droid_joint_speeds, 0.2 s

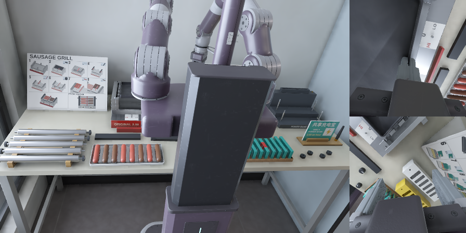R joints -15 35 14 93 0 37 -44, 475 -76 1100, 1 0 -100, 87 -50 1, 94. L joints -8 56 7 98 0 19 -82, 465 129 970, 0 0 -100, -100 0 0, 3. Torso joints 887. Base. Camera -726 242 1610, 83 -16 -53, -12 -99 10

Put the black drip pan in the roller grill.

[0.00, 0.00, 0.00, 0.00, 0.00, 0.00, 0.00, 0.00, 0.01, 0.31, 0.07, -0.22, 0.07, -0.16, -0.05, 1.00, 0.000, 0.000, 0.000, 0.00]
